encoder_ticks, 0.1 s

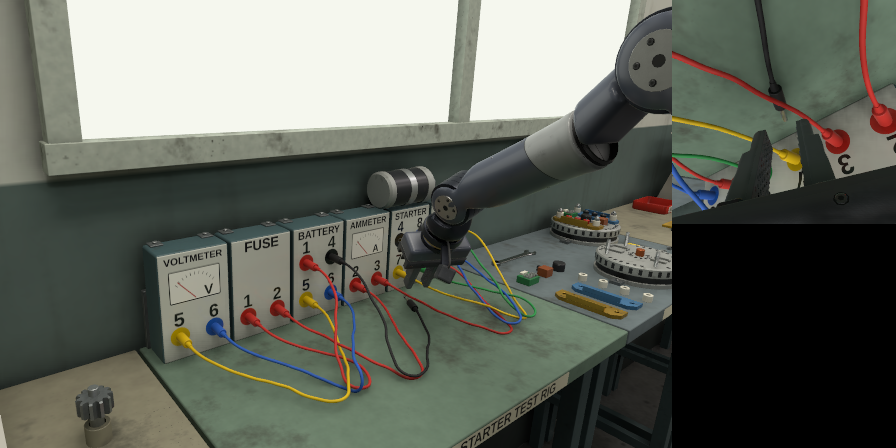R joints -5 32 88 -19 29 31, 624 17 65, 54 -11 -83, 20 98 0, 24. Torso joints 388. Base. Camera -78 557 423, 85 -44 -28, -45 -89 3
1988,2416,3047,1834,2375,2396,24,388,0,0,2048

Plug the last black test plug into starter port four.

1990,2428,3043,1819,2371,2418,6,388,0,0,2048
